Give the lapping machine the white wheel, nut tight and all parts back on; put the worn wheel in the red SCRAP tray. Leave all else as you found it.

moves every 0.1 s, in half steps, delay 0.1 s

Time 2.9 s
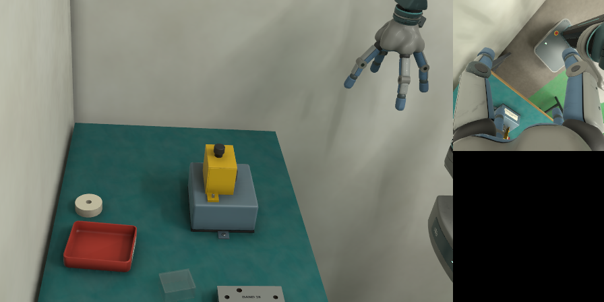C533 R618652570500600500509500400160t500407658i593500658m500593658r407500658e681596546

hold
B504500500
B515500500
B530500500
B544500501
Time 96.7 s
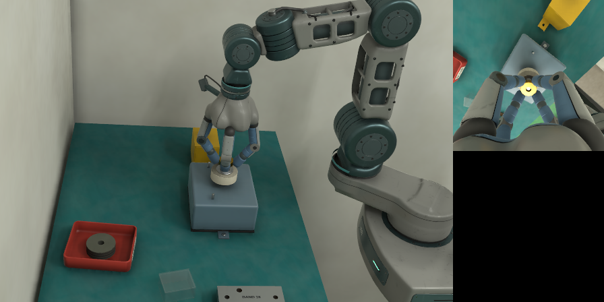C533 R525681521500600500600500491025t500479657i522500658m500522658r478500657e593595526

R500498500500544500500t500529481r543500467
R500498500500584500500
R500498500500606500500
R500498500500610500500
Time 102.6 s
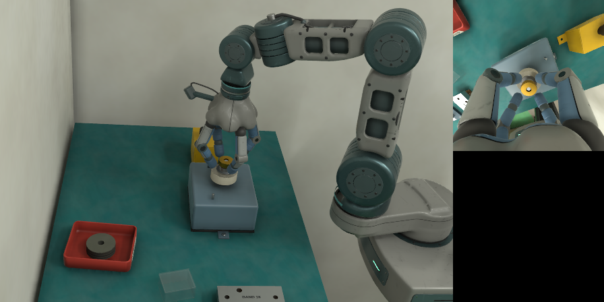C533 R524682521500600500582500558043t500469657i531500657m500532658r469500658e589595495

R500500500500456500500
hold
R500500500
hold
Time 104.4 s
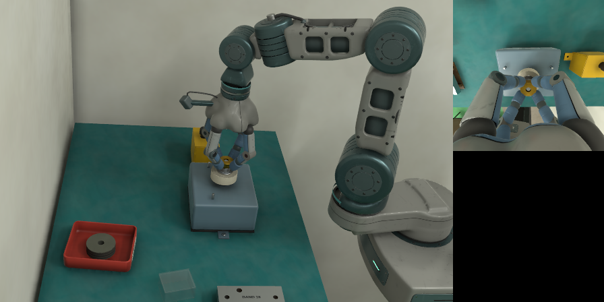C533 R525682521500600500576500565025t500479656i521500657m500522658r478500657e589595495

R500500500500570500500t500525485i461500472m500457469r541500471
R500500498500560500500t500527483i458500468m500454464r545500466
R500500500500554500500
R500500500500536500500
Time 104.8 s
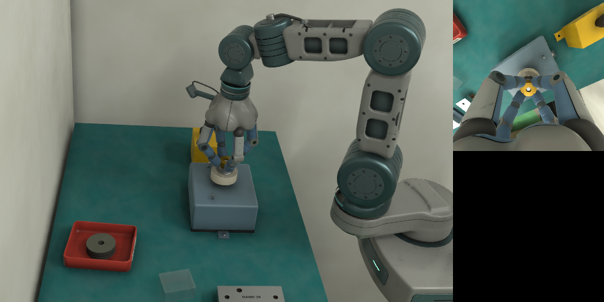C533 R524682521500600500597500523024t500479656i521500657m500522658r478500657e588595493

Rm500454465
hold
hold
Rt500514493i476500487m500474486r525500487
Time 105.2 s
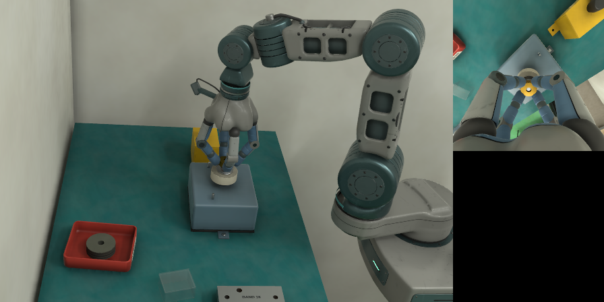C533 R524682521500600500599500514025t500479656i521500657m500523658r478500657e588595493

Rt500499500i499500500m500501500r499500500
Rt500498500i502500500m500502500r498500500
R500500500t500496500i504500500m500504500r496500500
Rt500490500i511500499m500511499r490500499
R500496500t500487501i513500500m500512499r489500499
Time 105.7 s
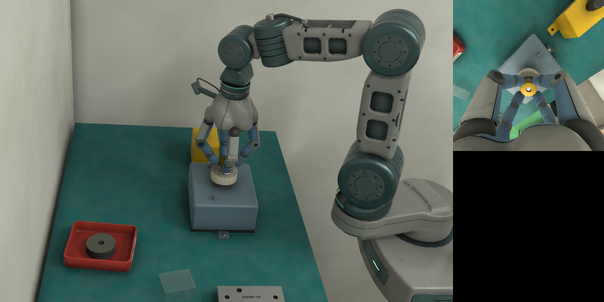C533 R524682521500600500599500512035t500474656i526500657m500528658r472500658e588595493

R500478500t500492501i509500500m500508499r492500500
R499458504500498500500t500497501m500502499r497500500
R494448527500488500500m500499500
R485452558500474500500
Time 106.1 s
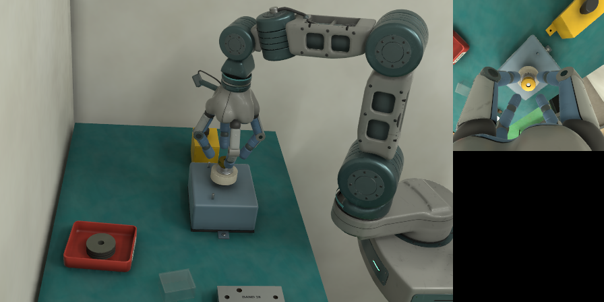C533 R524674523500600500599500515051t500466657i535500657m500535657r465500657e589595494

R479472583500462500500
R476490595500456500500
R475500601500454500500
R476504603500454500500
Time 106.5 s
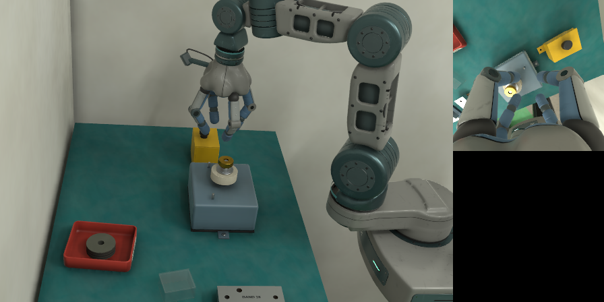C533 R519670542500600500590500544050t500466657i535500657m500535658r465500657e581596505

R477510601500454500500
R476520597500454502500
R478536585500460502500
R484550570500468502500
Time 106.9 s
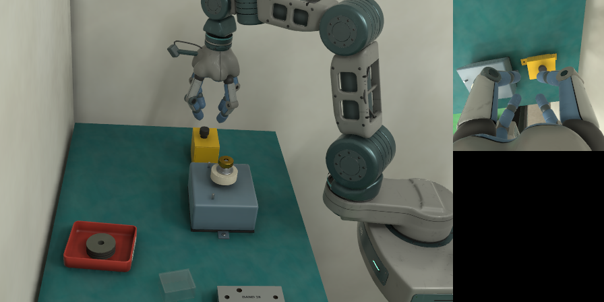C533 R514675562500600499572500570050t500466657i535500657m500535658r465500657e572599520

R491550541502480500500i499500500
R496540518502490500500
R500522502
R500508500
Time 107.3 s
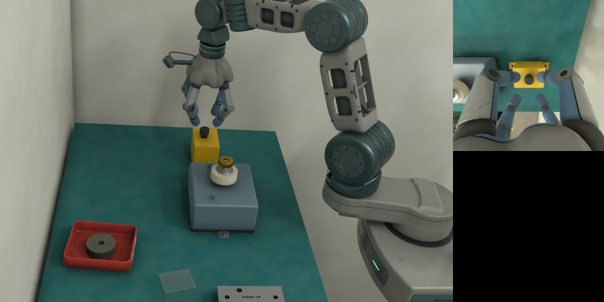C533 R513683568500600500564500577050t500466657i534500657m500535658r465500657e569601525

hold
hold
hold
hold
R500520500t500505500i496500500m500495500r505500500
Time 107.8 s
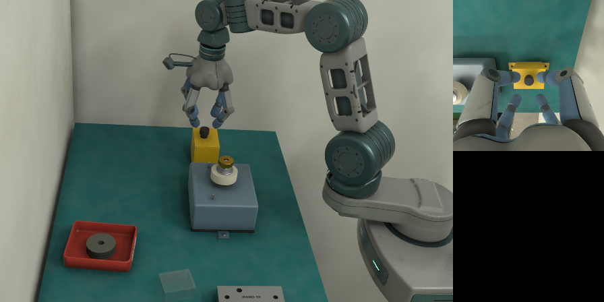C533 R513683568500600500564500576050t500466657i534500657m500535658r465500657e569601525

R500540500
R502546500t500505500i496500500m500495500
R502538500t500505500i496500500m500495500r505500500
R500522500t500505500i496500500m500495500r505500500
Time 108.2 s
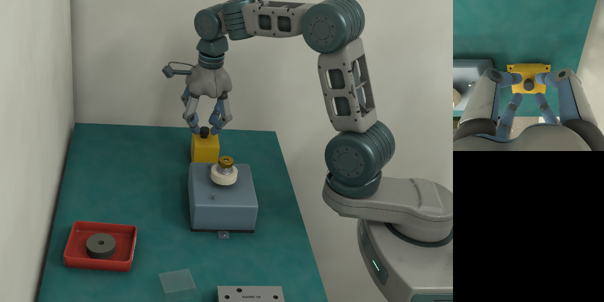C533 R513691568500600500565500576040t500471657i530500657m500530658r470500657e567603526

Rt500505500i496500500m500495500r505500500
R500500500t500505500i496500500m500495500r505500500
Rt500505500i496500500m500495500r505500500
Rt500505500i496500500m500495500r505500500
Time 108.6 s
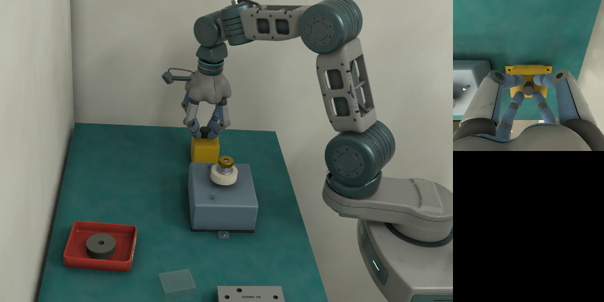C533 R513692568500600500565500576028t500477657i526500657m500524658r475500657e567603526

Rt500505500i496500500m500495500r505500500
Rt500505500i496500500m500495500r505500500
Rt500501500i496500500m500500499r505500500
Rt500499499i496500500m500500499r500500499
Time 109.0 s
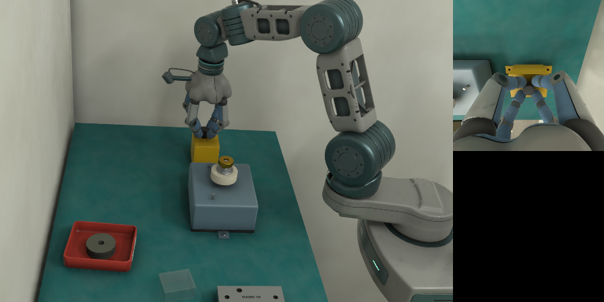C533 R513692568500600500565500576020t500482658i521500657m500521658r480500658e567603526

Rt500499499i496500500r499500499
Rt500505498i496500498m500493497r506500497
R500498500t500511496i489500494m500485494r515500494
R500490500t500513495i485500492m500481492r519500492
R500478500t500511495
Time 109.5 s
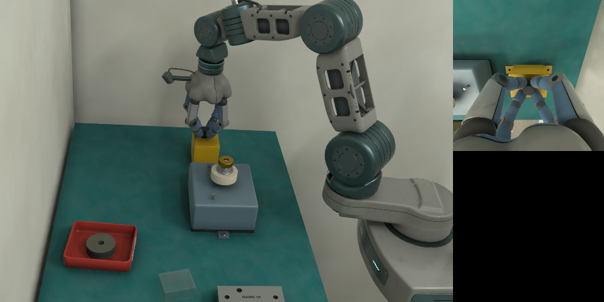C533 R513692568500600500565500576018t500483657i518500657m500520658r481500657e567603526

R500458500
R500438500m500483491
R501418496t500512494i484500491m500481490r519500490
R503404488t500514493i482500490m500478488r522500488
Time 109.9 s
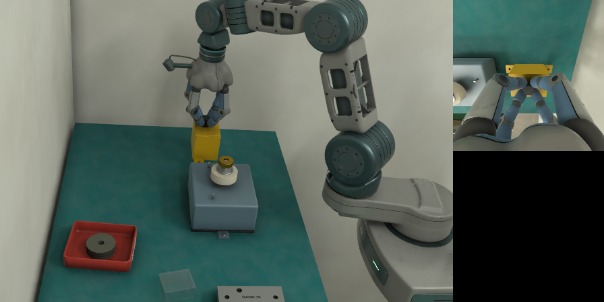C533 R513680567500600500565500576018t500483657i518500657m500520658r481500658e570601524

R504404472t500515492i480500489m500476487r524500487
R505410458
R508422438
R509436424
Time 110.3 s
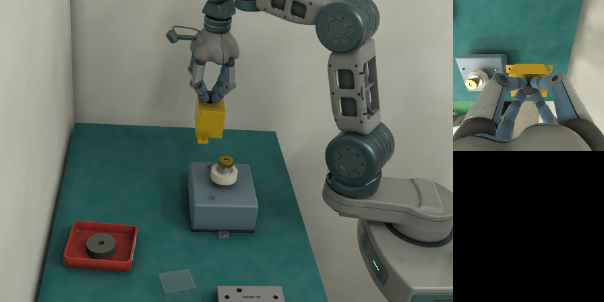C533 R514661559500600500565500576017t500483657i518500657m500519658r482500658e574598518

R512454410
R514472405
R515486401
R515496399
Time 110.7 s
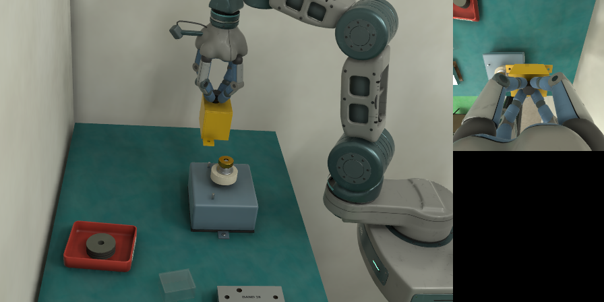C533 R517654539500600500565500576017t500483657i518500657m500519658r482500658e581596507

R514508405
R511520414
R510538441
R505552468
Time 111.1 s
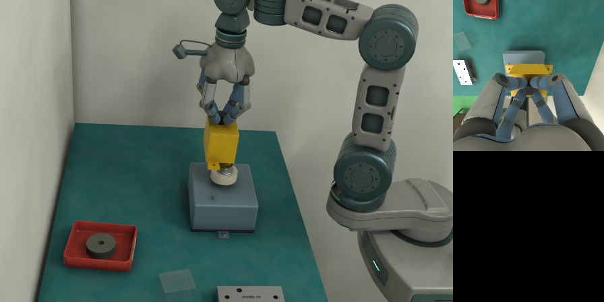C533 R520658522500600500565500576017t500483657i518500657m500519658r482500658e588595498

R501550488m501476486r524500486
R500538498m501476486
R502520500m501476486
Rm501476486
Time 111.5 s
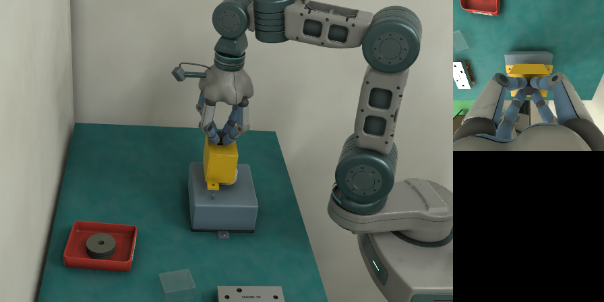C533 R520667520500600500565500576017t500483657i518500657m500519658r482500658e588595497

Rm501476486
Ri481500489m502476486
Ri481500490m502476487
Rm502476487
Rm502476486
Rm502476486
Rm502476486
R498502500m502476486
R496508499499500496500m502476486
R497512497i482501490m502476486
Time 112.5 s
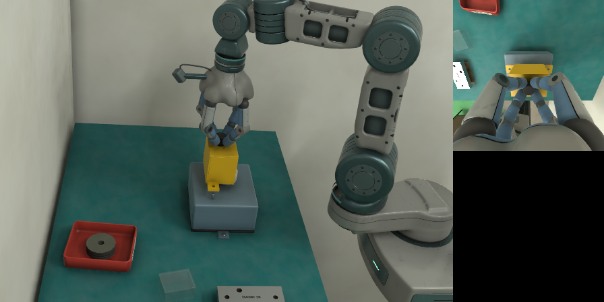C533 R520667520500600500565500576017t500483657i518500657m500519658r482500658e587595497

R498514500499500496500i482501490m502476486
R500516500i482501490m502476486r524501486
R500516500i482501490m502476486r524501486
R500518500i482501490m502476486r524501486
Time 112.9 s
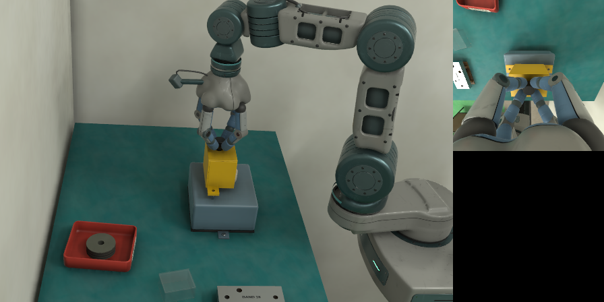C533 R519670520503600499565499576017t500483657i518500657m500519658r482500658e585596497

R502518500m502476486r524501486
R500514500m503476486
R500506500t501515492i482501491m503476486r524501486
Rt501515492i482501491m503476486r524501486
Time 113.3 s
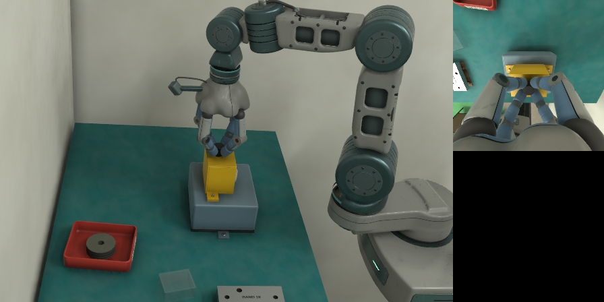C533 R520674520503600499565499576017t500483657i518500657m500519657r482500658e585596497

Rt501515492i482501491m503476486r524501486
Rt501515492m503476486
R500500500t501511494i486501493m502482490r519501490
Rt500504498i495500498m501494497r507500497
Rt500499500i501500500m500501500r499500500
Rt500497500i503500500m500503500r497500500
Rt500495500i505500500m500505500r495500500
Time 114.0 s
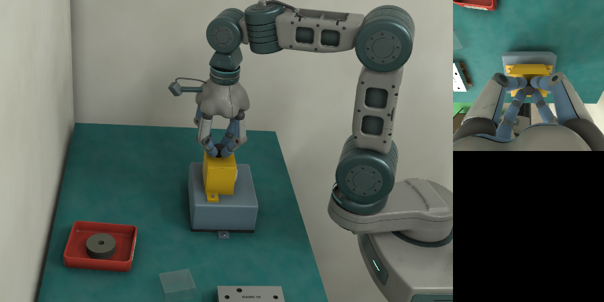C533 R520674520503600499565499576021t500482657i520500657m500521658r480500658e585596497

Rt500482500i518500500m500516499r483500499
R500496500t500472500i528500500m500526499r473500499
R500480500500500502500t500475500m500524499r475500499
R502458500i515500500m500515500r484500500
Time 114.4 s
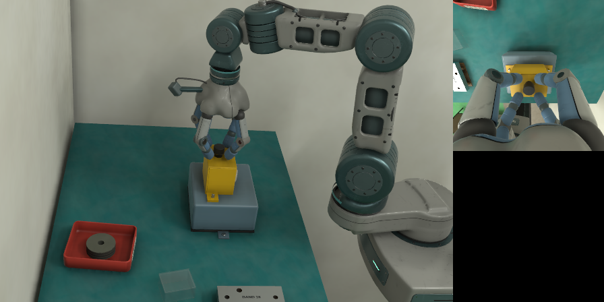C533 R520673520503600499564499576061t500460658i539500658m500539657r461500658e585596497

R508434500501500504500
R519420498r498500500
R539426492502500502500
R553442492
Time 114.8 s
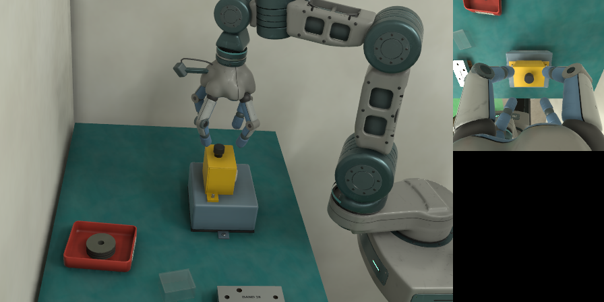C533 R522659520500600500564500577080t500451657i549500657m500549657r451500657e592595495

R551460491
R538474494
R521490499
hold
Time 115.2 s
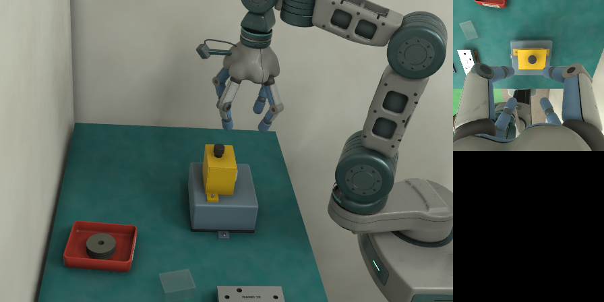C533 R532651518499600500564500577080t500451657i549500657m500549657r451500657e599596493

R500500500
hold
hold
hold
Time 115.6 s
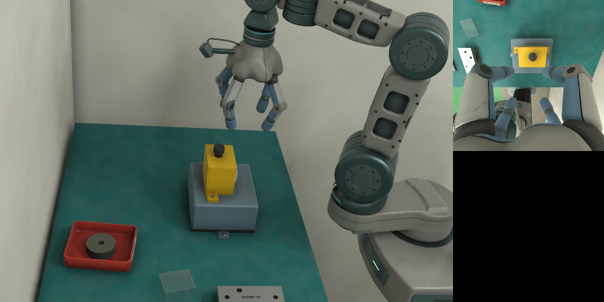C533 R532651518500600500564500577080t500451657i549500657m500549657r451500657e599595493

hold
hold
hold
hold
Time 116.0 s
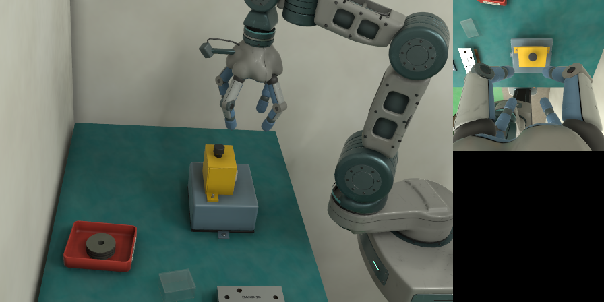C533 R532651518500600500564500576080t500451657i549500657m500549657r451500657e599595493

hold
hold
hold
hold
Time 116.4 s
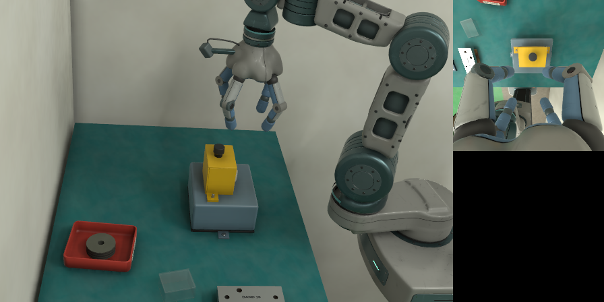C533 R532651518500600500564500576080t500451657i549500657m500549657r451500657e599595493

done
